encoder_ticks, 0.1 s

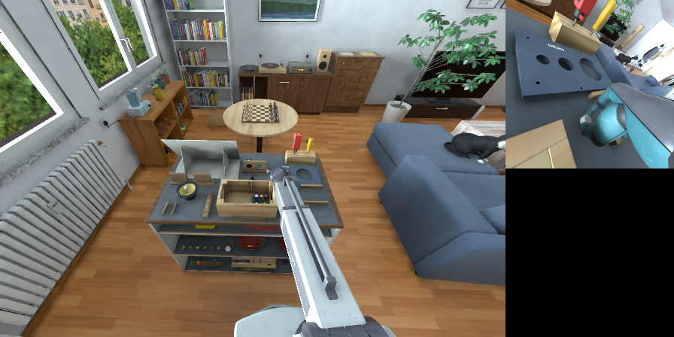R joints -6 77 142 -36 -62 72, 729 -18 53, -1 -1 -100, 61 -80 0, 0, tips 15 37 121, 16 65 122, 6 33 75, -8 29 69, -16 30 59. Torso joints 694. Base. Camera 37 173 879, 73 2 -69, 2 -100 0
1980,2923,142,1634,1347,2865,0,15,37,121,16,65,122,6,33,75,-8,29,69,-16,30,59,694,0,0,2048

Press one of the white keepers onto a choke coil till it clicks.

1972,2971,130,1647,1305,2841,0,17,48,117,17,54,120,7,32,73,-8,28,66,-16,30,58,694,0,0,2048
